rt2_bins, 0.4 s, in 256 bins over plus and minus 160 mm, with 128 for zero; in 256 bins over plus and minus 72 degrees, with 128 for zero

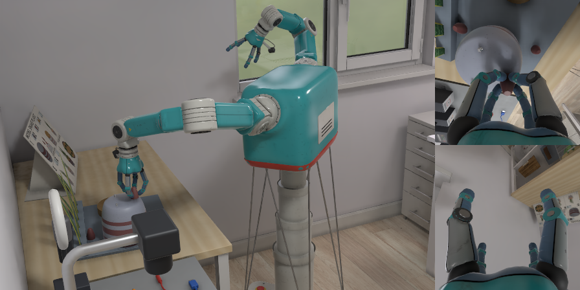R 329 -279 434, 64 1 -76, 53 72 46, 126, tips 0 -73 123, 72 0 123, 0 72 123, -72 0 123. L 343 553 161, 0 1 -100, 34 -94 -1, 19, tips 0 12 121, 12 0 122, 0 -20 122, -20 0 122. Base. Camera -674 1853 920, 44 -82 -35, -89 -46 -5

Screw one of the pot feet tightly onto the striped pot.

0 128 128 128 128 128 128 0 128 128 128 128 128 128 128 128 128 128 128 128 128 128 127 129 128 56 247 128 128 128 128 128 128 128 128 128 128 128 128 128 128 128
